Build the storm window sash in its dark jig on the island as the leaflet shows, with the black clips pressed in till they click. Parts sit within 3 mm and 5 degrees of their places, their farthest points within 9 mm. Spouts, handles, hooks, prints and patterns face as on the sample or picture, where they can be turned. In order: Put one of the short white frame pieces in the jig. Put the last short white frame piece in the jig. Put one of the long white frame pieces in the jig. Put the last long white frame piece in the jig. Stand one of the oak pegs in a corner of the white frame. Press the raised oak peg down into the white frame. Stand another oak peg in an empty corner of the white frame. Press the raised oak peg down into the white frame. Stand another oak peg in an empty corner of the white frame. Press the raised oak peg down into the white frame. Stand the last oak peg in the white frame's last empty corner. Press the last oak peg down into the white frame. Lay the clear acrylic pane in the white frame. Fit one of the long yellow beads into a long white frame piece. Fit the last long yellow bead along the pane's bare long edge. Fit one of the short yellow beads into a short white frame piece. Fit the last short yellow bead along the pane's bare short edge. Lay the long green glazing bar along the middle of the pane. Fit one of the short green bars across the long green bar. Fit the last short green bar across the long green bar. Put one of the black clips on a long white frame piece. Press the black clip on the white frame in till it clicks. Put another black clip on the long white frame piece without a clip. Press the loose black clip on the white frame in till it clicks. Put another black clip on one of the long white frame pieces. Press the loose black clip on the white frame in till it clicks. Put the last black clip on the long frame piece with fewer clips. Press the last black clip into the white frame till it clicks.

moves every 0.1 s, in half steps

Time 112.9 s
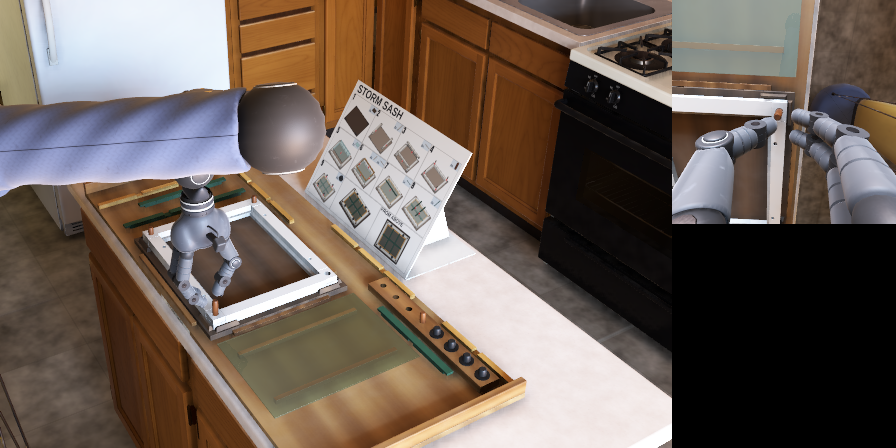C533 R443759593505600500414505448017t500479676i515519678m485519678e483629506

R478500479521498475500
R484508488515498483500
R489518495508500493500
R496524499e500518490
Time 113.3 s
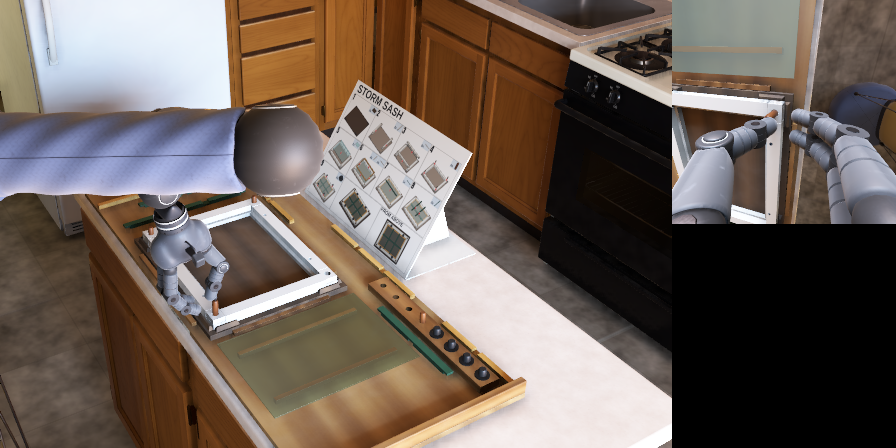C533 R440761590518598512416521449016t500480676i515519678m485519678e483634501

R496524499e500518493
R496530499
R497532498
R500530500t500498502
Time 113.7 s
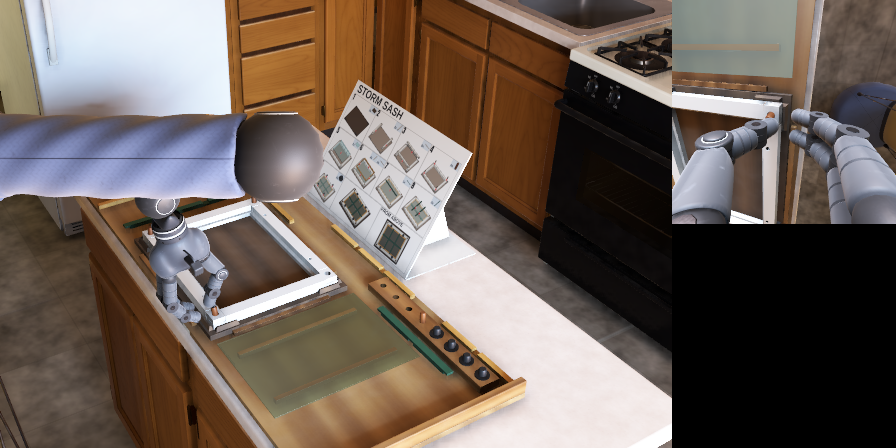C533 R440765590519597512417523450015t500481675i515519678m485519678e483637502

R498528499
R497528498t500496503
R498528499t500496504
Rt500496504
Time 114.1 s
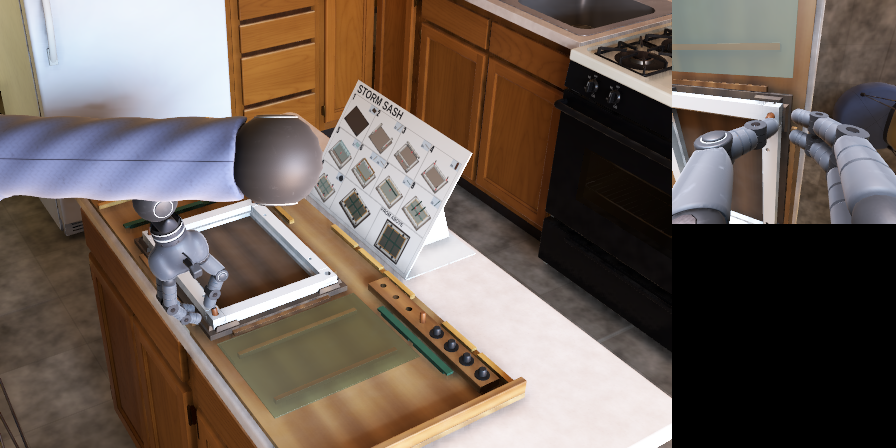C533 R440766590521597514417525450015t500481674i515519678m485519678e483638502

hold
Rt500495505
R498522499
R498512499t500494505
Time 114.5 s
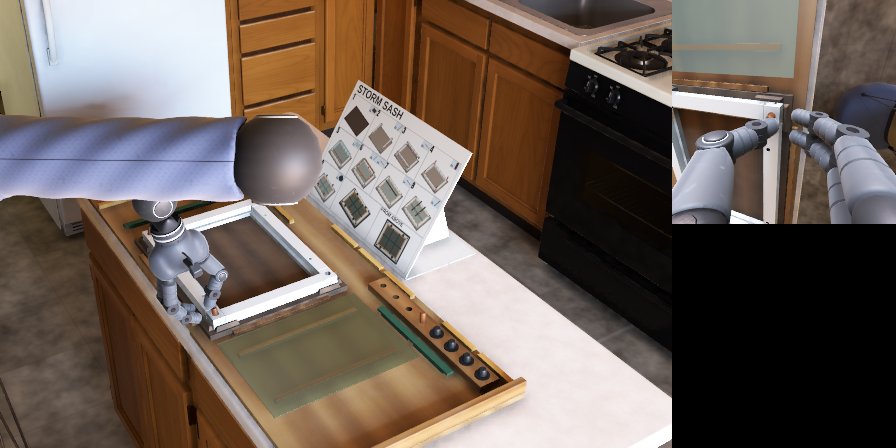C533 R440766590521597514417525450014t500482675i515519678m485519678e483638502

R504492498t500494505
R514462501495500506500t500494504e489468475
R538448503495500506500t500497500i500501500m500501500
R568456505495500506500t500502497
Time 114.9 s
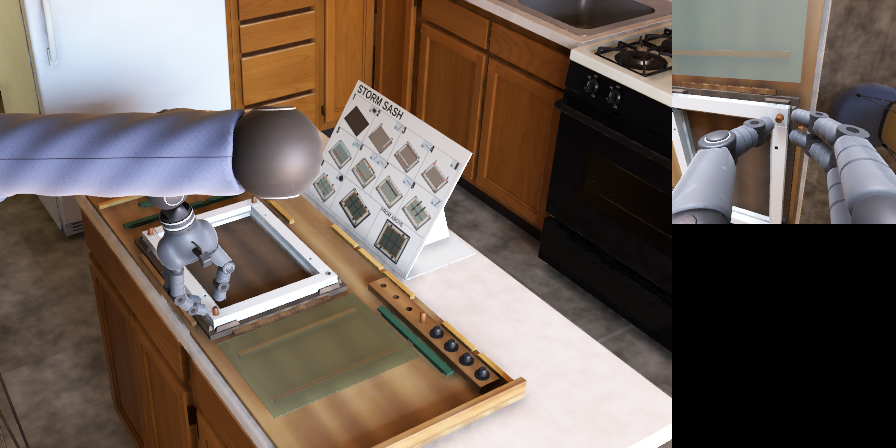C533 R445759590517598511416521449021t500475680i515519678m485519678e482632497

R591476505495500506500m500501500
R602490506496500505500t500502498e485500452
R607498509496502505500t500501499e491500469
R607498509498502503500e493504475
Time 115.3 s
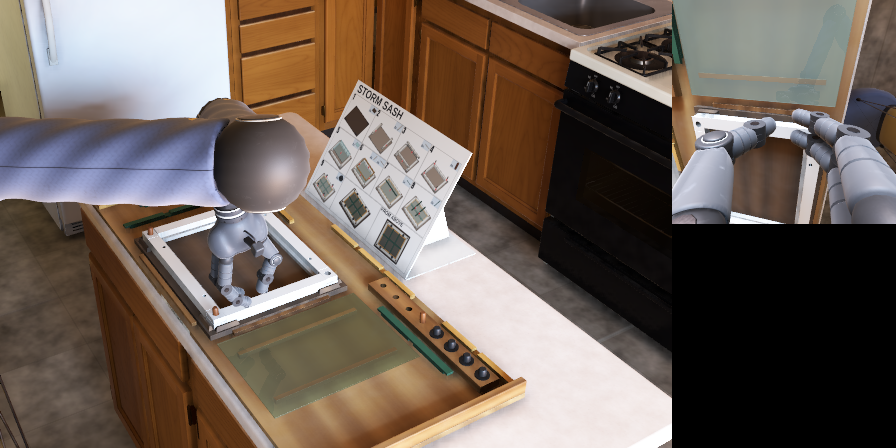C533 R464756591513599509416516449019t500478677i515520678m485520678e479631488

R604498507498500503500e496506485
R604496507498500503500e500502497
R604496507498500503500e503502510
R604496507498500503500e505504516
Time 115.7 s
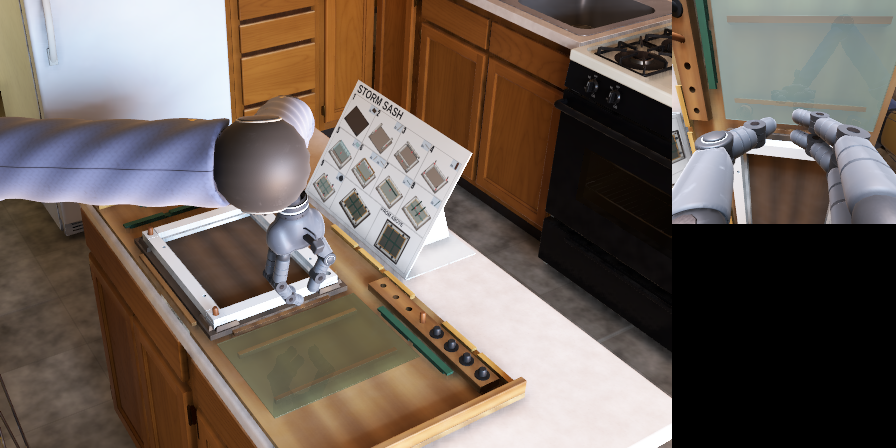C533 R492756593508599506415510449019t500478677i515520678m485520678e479631488

R604498507496500502500e508502526
R604498507496500502500e511504535
R604496507498500503500e512504541
R604496507498500503500e513504549
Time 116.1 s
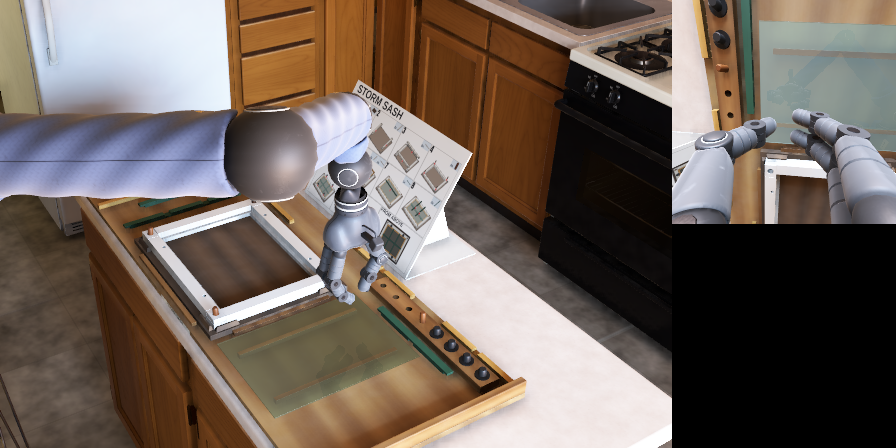C533 R513756594505600504415506448019t500478677i515520678m485520678e481630495

R604496507496500502500e515506558
R604496507496500502500e514506565
R592508506496502502500e513510564
R570526506
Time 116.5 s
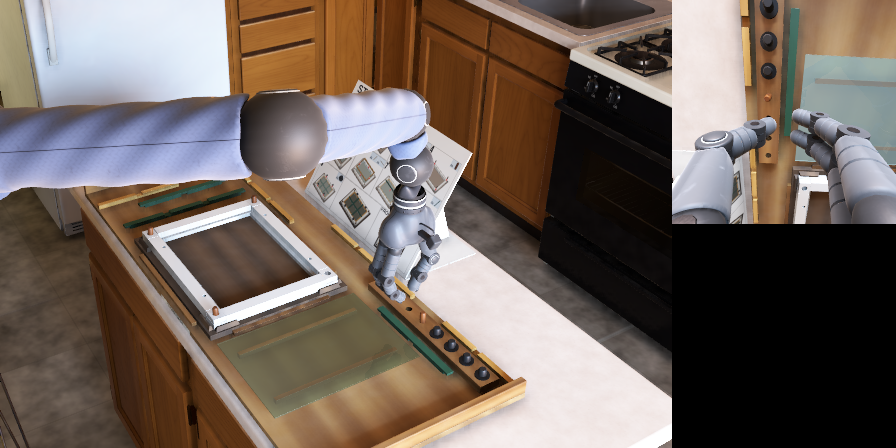C533 R539757595500600501414501448019t500478677i515520678m485520678e484631509

R544534505498500499500
R516530502
R500518500
hold
